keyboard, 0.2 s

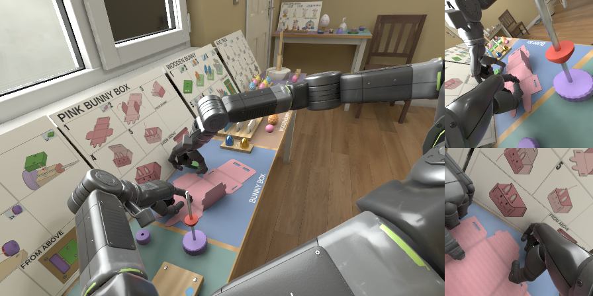R -115 460 578, 10 99 -4, -90 10 42, 30, tips 16 16 107, 16 78 107, 6 44 74, -10 40 66, -21 39 59. L -150 474 424, 9 99 13, -56 16 -81, 0, tips 33 -78 95, 29 -110 121, 5 -41 64, -10 -38 59, -22 -38 54. Base. Camera 473, -2 54 84, 100 4 0

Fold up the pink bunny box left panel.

R> f8 s2 L> r1
